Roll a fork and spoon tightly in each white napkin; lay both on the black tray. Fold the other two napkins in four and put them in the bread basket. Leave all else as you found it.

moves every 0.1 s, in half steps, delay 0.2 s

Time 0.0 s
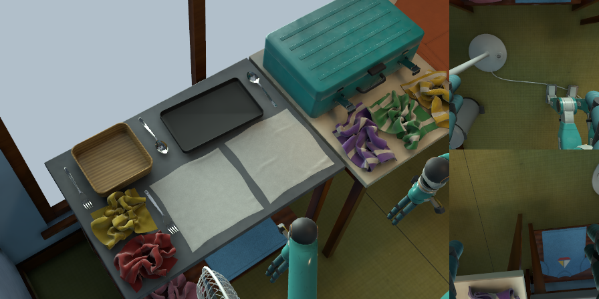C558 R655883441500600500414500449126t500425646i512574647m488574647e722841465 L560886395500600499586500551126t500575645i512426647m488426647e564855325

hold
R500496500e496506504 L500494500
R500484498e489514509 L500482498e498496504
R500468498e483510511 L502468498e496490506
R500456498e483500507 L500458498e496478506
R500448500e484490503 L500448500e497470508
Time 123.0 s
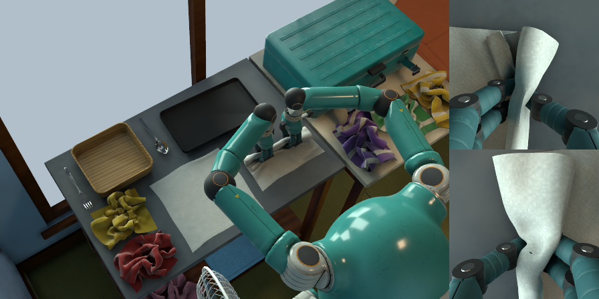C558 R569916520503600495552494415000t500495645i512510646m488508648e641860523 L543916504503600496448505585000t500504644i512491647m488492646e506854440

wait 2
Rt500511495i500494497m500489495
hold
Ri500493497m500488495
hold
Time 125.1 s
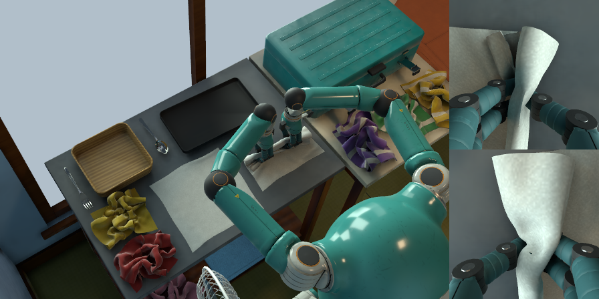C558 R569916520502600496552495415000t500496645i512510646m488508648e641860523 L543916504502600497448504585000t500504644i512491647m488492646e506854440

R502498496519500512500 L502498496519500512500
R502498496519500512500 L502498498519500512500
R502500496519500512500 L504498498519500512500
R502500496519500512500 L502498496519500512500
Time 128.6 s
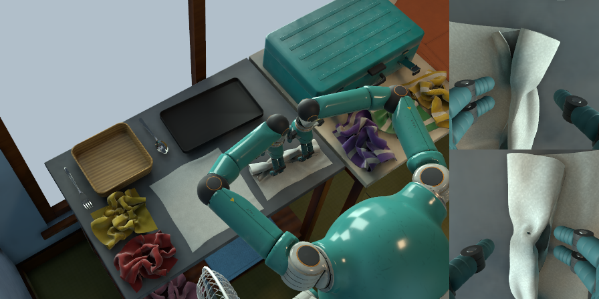C558 R575911510498600502552503415063t500459646i512539647m488539647e648857524 L550911494499600503449497586063t500540646i512461647m488460647e502850436

L505496490
R502498498
hold
hold
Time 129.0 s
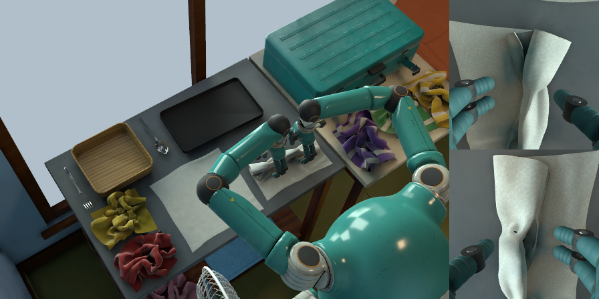C558 R576909507500600500552500415063t500460646i512539647m488539647e648857524 L551909491500600500448500586063t500540646i512461647m488460647e501849435

R496502506494500498500t500505500i500495500m500495500 L498502506494500496500t500495500i500505500m500505500
R489502511490500495500 L493502513490500493500
R487502511488500493500t500505500i500495500m500495500 L493502515488500493500i500505500m500505500
R489502509488500493500t500505500i500495500m500495500e482496497 L493502512488500493500t500495500i500505500m500505500
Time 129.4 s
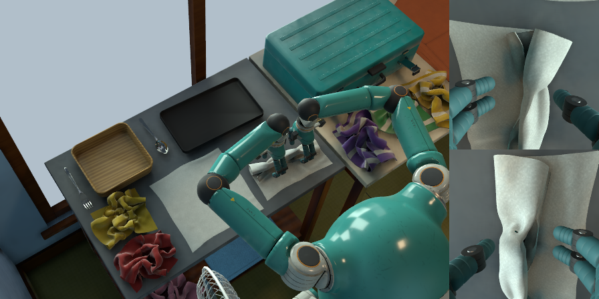C558 R576910508501600498552497415059t500461646i512537647m488538647e647857524 L551909492502600498448503586059t500539646i512463647m488462647e502849435

R491504507490500493500t500503500i500498500m500498500 L495504508488500493500t500498499i500501500m500501500
R493504508490502493500t500507499i500495499m500495499 L495504508490498495500t500492498i500505499m500505499
R498506504t500502500i500498500m500498500 L498506504494498496500t500497500i500502500m500502500
R500508502496500498500t500506499i500495499m500495499 L500508502496500498500t500492499i500506499m500506499
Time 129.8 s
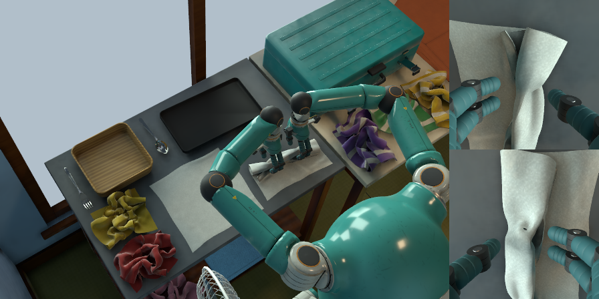C558 R574910509506599490552488415049t500467646i512533647m488533647e644857523 L550910494507599489449513585050t500534646i512467647m488467647e504851438

R500510500t500499500i500500501m500500501 L500510500t500502501i500500501m500501501
R500510500498500498500m500501500 L500510500498500500500
R500512500496500498500i500502500m500501500 L498512500496500498500
R500512500 L500512500i500499500m500499500
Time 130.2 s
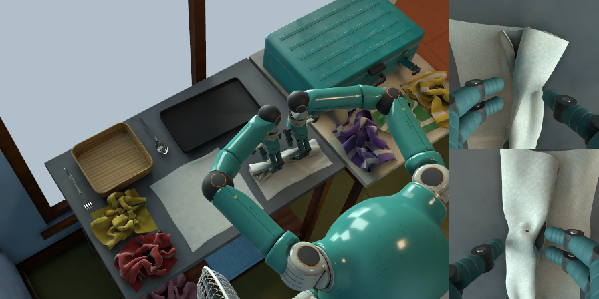C558 R574912510508599487551484415042t500470645i512530647m488530647e642858523 L550912494508599486449516584041t500529645i512470646m488470646e505852439

R500508500 L500508500
hold
hold
hold
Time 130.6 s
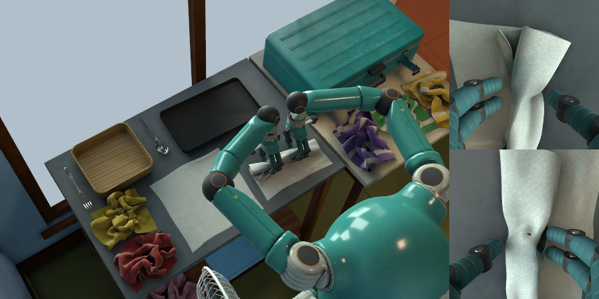C558 R574914510509598485551482416045t500469645i512531646m488530646e642860523 L549914494509598485449518584046t500532646i512469647m488469647e505853439

Rt500504500i500496500m500496500 Lt500496500i500505500m500505500
Rm500495500 Lt500495500
Rt500504500i500496500 Lt500495500i500505500m500505500
Rt500504500i500496500m500495500 Lt500495500i500505500m500505500
Rt500504500i500496500m500496500 Lt500495500i500505500m500505500
Rt500504500i500496500m500496500 Lt500495500i500505500m500505500
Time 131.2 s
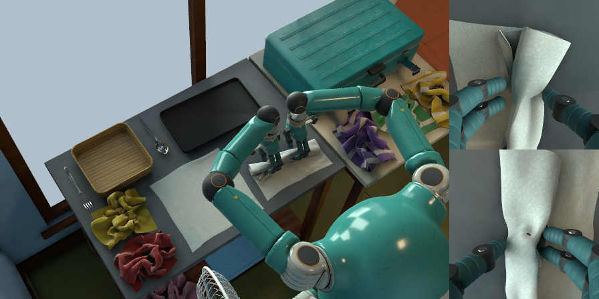C558 R574914510509598485551482416037t500472645i512528646m488526646e642860523 L549914494509598485449518584037t500527646i512474647m488474647e505853439

Rt500504500i500496500m500496500 Lt500495500i500505500m500505500
Rt500504500i500496500m500496500 Lt500495500i500505500m500505500
Rt500504500i500496500m500496500 Lt500495500i500505500m500505500
Rt500504500i500496500m500496500 Lt500495500i500505500m500505500
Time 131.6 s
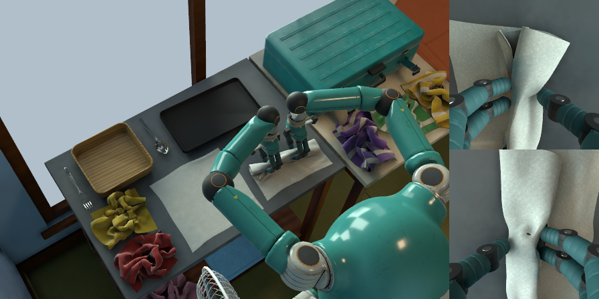C558 R574914510509598485551482416028t500477645i512523646m488522646e642860523 L549914494509598485449518584025t500522646i512479647m488479647e505853439

Rt500504500i500496500m500496500 Lt500495500i500505500m500505500
Rt500504500i500496500m500496500 Lt500495500i500505500m500505500
Rt500504500i500496500m500496500 Lt500495500i500505500m500505500
Rt500504500i500496500m500496500 Lt500495500i500505500m500505500
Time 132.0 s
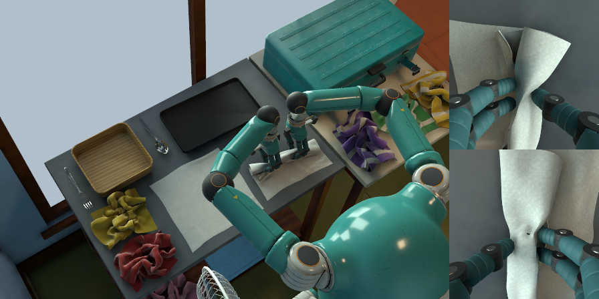C558 R574914510509598485551482416020t500481645i512519646m488517646e642860523 L549914494509598485449518584014t500516646i512485647m488485647e505853439

Rt500505500i500495500m500496500 Lt500495500i500506500m500506500
Rt500505500i500495500m500496500 Lt500495500i500506500m500506500
Rt500506499i500494499m500495500 Lt500495500i500506500m500506500
Rt500501499i500493499m500495500 Lt500495500i500506500m500501500
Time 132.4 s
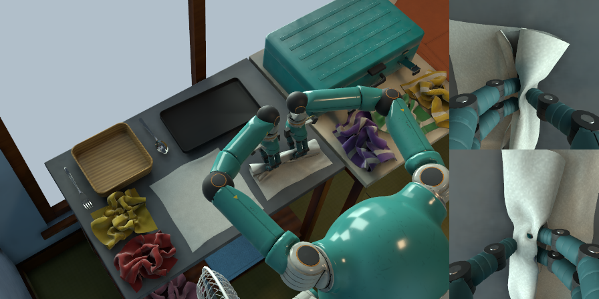C558 R574914510509598485551482416014t500484646i512517647m488513646e642860523 L549914494509598485449518584003t500510646i512491647m488490647e505853439

R500502500i500492499m500495500 Lt500494500i500506500m500501499
Rm500494500 Lt500493499i500506499
Ri500492499m500494499 L500504500t500495497i500506497m500507498
Ri500492499m500493499 Lt500491495i500509495m500510497
